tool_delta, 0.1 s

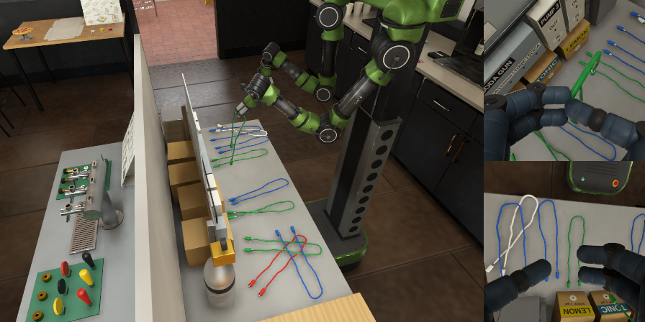R 118 878 1600, 5 98 -18, 43 -18 -88, 23, tips 0 -21 129, 12 20 130, -12 20 131. L -23 785 1212, -54 81 22, 61 19 77, 0, tips 0 9 126, 12 -3 130, -12 -3 128. Base. Camera 1229, -1 66 75, 100 2 0

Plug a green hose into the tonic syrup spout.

R500500500500500500501t500500500i500500500m500500500 L500500500500500500500t500487491i500511492m500511494 B500500500
